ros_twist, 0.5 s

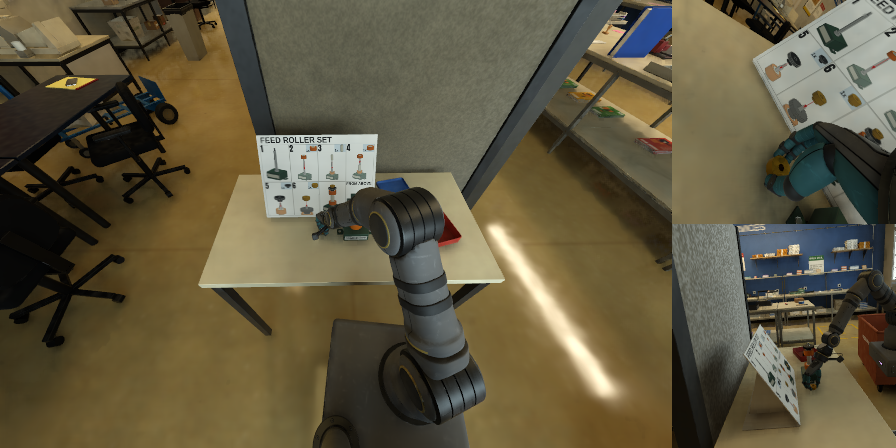R 500 260 834, 0 0 -100, 86 52 0, 21, tips 13 23 104, 20 55 105, 5 57 105. Base. Camera 14 167 1510, 61 6 -79, 10 -100 0

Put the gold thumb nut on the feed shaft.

twist: {linear: {x: 0.000, y: 0.000, z: 0.036}, angular: {x: 0.00, y: 0.00, z: 0.18}}
gripper: {position: 0.006}
thumb: {thumb_x: 0.000, thumb_y: 0.000, thumb_z: 0.000}
index: {index_x: 0.000, index_y: 0.000, index_z: 0.000}
middle: {middle_x: 0.000, middle_y: 0.000, middle_z: 0.000}
cmd_vel: {linear: {x: 0.000, y: 0.000}, angular: {z: 0.000}}
